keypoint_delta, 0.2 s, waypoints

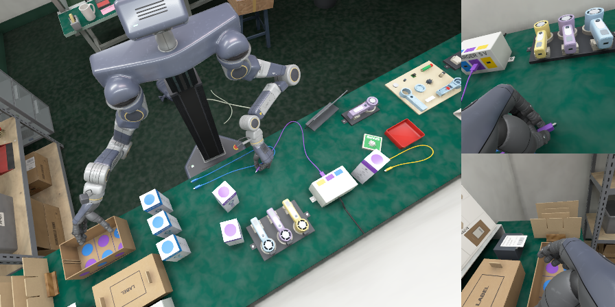R -597 864 113, 26 71 -66, -93 0 -36, 93, tips 15 -7 124, 21 101 125, 3 100 125, -13 101 122, -27 98 106. L 10 1072 433, -23 95 -23, -79 -5 61, 0, tips 17 -35 125, 16 -52 126, 5 -41 111, -10 -41 57, -22 -41 51. Base. Camera 1111, -11 90 43, 99 12 0

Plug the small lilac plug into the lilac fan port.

R500500500504500501495500498t500500500i500500500m500500500l500503499 L510499480484497509486501512t502481493i503518492m500500500r500500500l500500500 B500500500
